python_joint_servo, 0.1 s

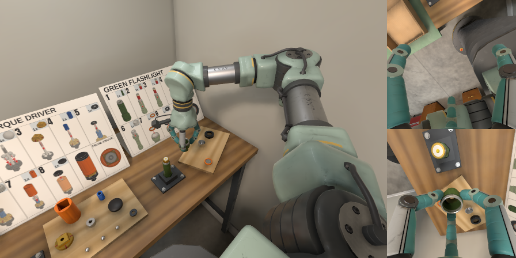R joints 110 63 -114 108 -113 97 -121, 450 -368 132, 0 0 -100, 70 -72 0, 34, tips 0 -24 146, 22 13 146, -23 13 146. L joints 116 43 -59 134 -92 137 -38, 248 191 366, 0 0 -100, 0 -100 0, 142, tips 0 82 147, 71 -41 147, -71 -41 147. Torso joints 414. Base. Head -44 39. Camera 87 -61 580, 56 -54 -63, -70 -72 0
right.servo_j([1.913, 1.107, -1.992, 1.887, -1.977, 1.690, -2.114])
right.gripper.move(0.034)
right.move_thumb(0.000, -0.024, 0.146)
right.move_index(0.022, 0.013, 0.146)
right.move_middle(-0.023, 0.013, 0.146)
left.servo_j([2.026, 0.753, -1.026, 2.331, -1.605, 2.395, -0.655])
left.gripper.move(0.142)
left.move_thumb(0.000, 0.082, 0.147)
left.move_index(0.071, -0.041, 0.147)
left.move_middle(-0.071, -0.041, 0.147)
torso.move(0.414)
base.move(0.000, 0.000, 0.000)
head.move(-0.770, 0.679)

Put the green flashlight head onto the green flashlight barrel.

right.servo_j([1.960, 1.011, -1.967, 1.931, -1.930, 1.724, -2.218])
right.gripper.move(0.019)
right.move_thumb(0.000, -0.011, 0.141)
right.move_index(0.006, 0.003, 0.139)
right.move_middle(-0.006, 0.003, 0.139)
left.servo_j([2.025, 0.753, -1.025, 2.333, -1.604, 2.394, -0.653])
